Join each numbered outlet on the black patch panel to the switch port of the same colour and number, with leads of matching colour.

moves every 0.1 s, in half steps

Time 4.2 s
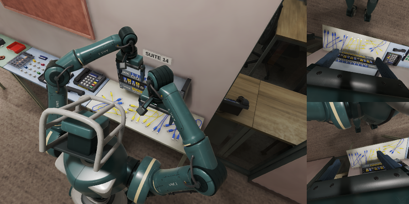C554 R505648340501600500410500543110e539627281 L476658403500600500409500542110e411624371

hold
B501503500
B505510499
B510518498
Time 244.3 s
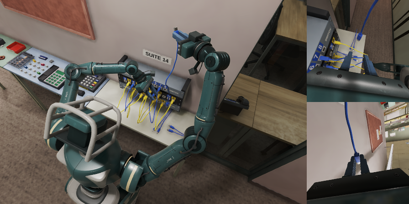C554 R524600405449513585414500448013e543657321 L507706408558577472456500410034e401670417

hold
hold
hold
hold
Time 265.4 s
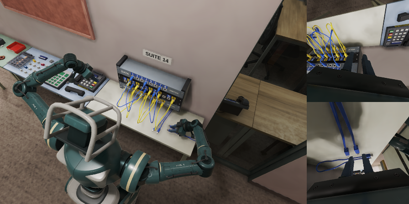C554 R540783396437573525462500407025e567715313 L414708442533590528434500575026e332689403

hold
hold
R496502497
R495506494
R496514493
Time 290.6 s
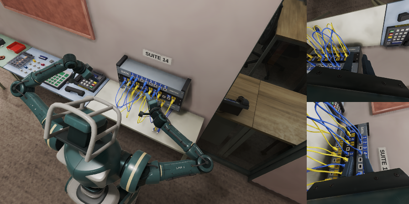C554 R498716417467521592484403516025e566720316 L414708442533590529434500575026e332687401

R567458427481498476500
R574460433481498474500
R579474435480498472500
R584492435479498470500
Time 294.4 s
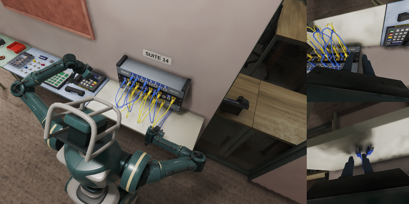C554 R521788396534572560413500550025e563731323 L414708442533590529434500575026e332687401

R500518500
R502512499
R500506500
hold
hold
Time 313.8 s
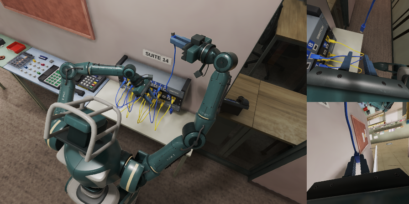C554 R520600397429512570430500429013e543659326 L504706402557577472456500410034e398665415

hold
hold
hold
hold
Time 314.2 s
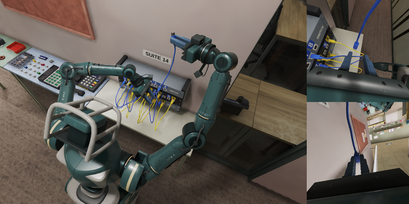C554 R520600397429512570430500429013e543659326 L504706402557577472456500410034e398665415

hold
hold
hold
hold
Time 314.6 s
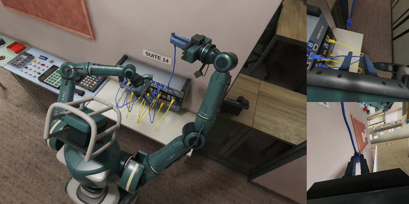C554 R520600397429512570430500429013e543659326 L504706402557577472456500410034e398665415

hold
hold
hold
hold
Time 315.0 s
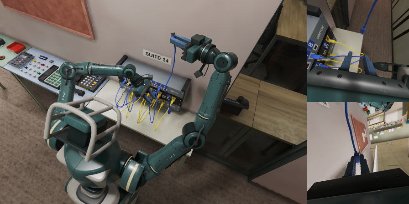C554 R520600397429512570430500429013e543659326 L504706402557577472456500410034e398665415

hold
hold
hold
hold
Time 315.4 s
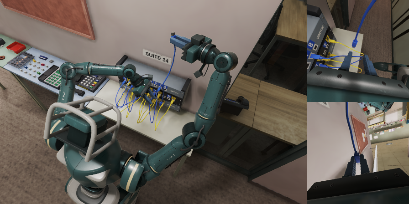C554 R520600397429512570430500429013e543659326 L504706402557577472456500410034e398665415

hold
hold
hold
hold
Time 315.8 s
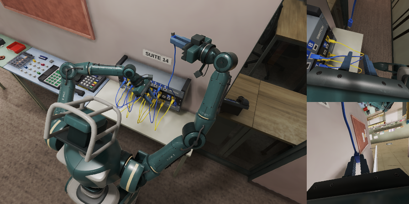C554 R520600397429512570430500429013e543659326 L504706402557577472456500410034e398665415

hold
hold
hold
hold
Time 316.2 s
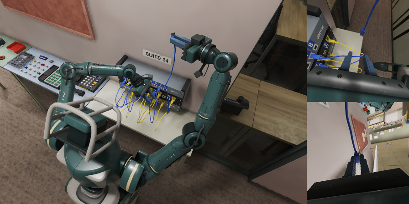C554 R520600397429512570430500429013e543659326 L504706402557577472456500410034e398665415

hold
hold
hold
hold
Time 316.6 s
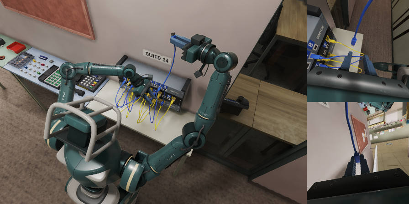C554 R520600397429512570430500429013e543659326 L504706402557577472456500410034e398665415

hold
hold
hold
hold
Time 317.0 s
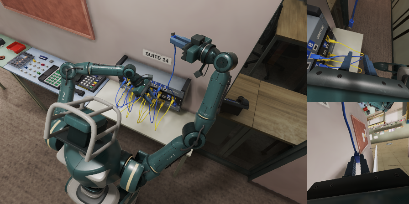C554 R520600397429512570430500429013e543659326 L504706402557577472456500410034e398665415

hold
hold
hold
hold
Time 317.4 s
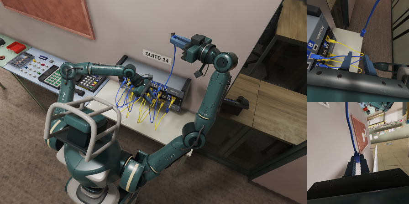C554 R520600397429512570430500429013e543659326 L504706402557577472456500410034e398665415

hold
L513506509502504499500
L528514522506508499500
L544520532513518500500
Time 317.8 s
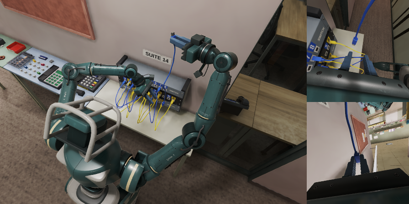C554 R520600397429512570430500429013e543659326 L507708404557577472453502412034e401667415

R502500499 L552522533517524498500e566546512
L547518515513520498500
L538512497506512499500
L522504491
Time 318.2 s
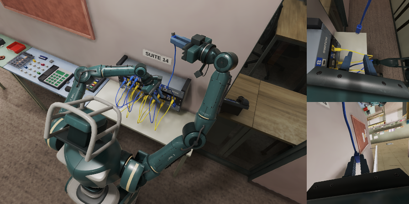C554 R520600397429512570430500429013e543659326 L517711407553580471441509420034e413674416

L509502496502502499500
hold
hold
hold
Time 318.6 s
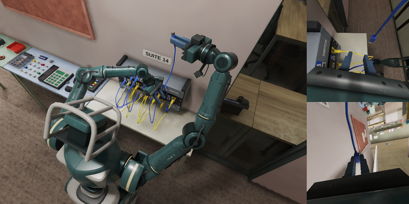C554 R520600397429512570430500429013e543659326 L518712407553580471441510420034e415675416

hold
L500500500
hold
hold
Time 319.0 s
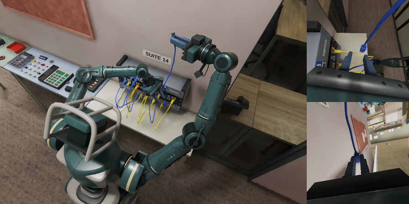C554 R520600396429512570430500429013e543659326 L518712407553580471441510420034e414675416

hold
hold
hold
hold
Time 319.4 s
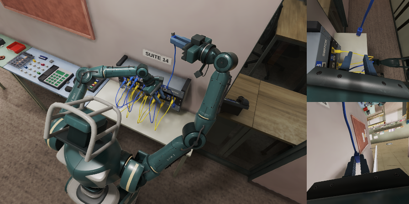C554 R520600396429512570430500429013e543659326 L518712407553580471441510420034e414675416

hold
hold
hold
hold
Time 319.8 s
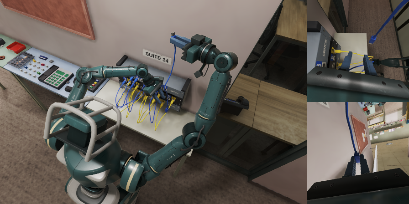C554 R520600396429512570430500429013e543659326 L518712407553580471441510420034e414675416

hold
hold
hold
hold
